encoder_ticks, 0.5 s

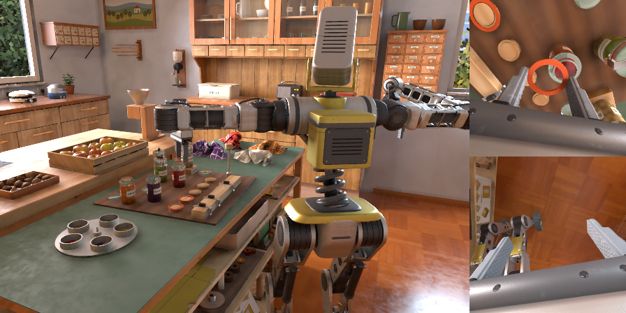R joints 9 87 10 128 -80 107 -140, 296 -360 228, 0 0 -100, 0 -100 0, 110. L joints 95 94 -96 103 90 -89 125, 335 493 143, 0 0 -100, 90 43 0, 56. Torso joints 405. Base. Camera -1090 438 555, 95 -11 -28, -11 -99 1
2150,3034,2166,3507,1133,3268,451,110,3134,3120,951,3225,3067,1033,3468,56,405,0,0,2048

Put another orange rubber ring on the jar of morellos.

2150,3035,2165,3507,1133,3267,451,110,3128,3100,950,3193,3063,1039,3445,53,405,0,0,2048
